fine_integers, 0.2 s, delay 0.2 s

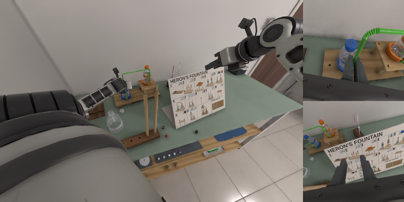R 578 180 370, 32 64 -70, 89 -45 0, 31. L 390 604 153, 50 64 -58, 79 -61 0, 4. Base. Head 45 43. Camera 98 58 575, 51 51 -69, 71 -71 0
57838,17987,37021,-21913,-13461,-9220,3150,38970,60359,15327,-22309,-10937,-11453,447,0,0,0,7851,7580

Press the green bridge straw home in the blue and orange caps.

57848,17985,37011,-21914,-13459,-9219,3150,38899,60312,15244,-22378,-10975,-11365,2447,-2,-3,0,7827,7585
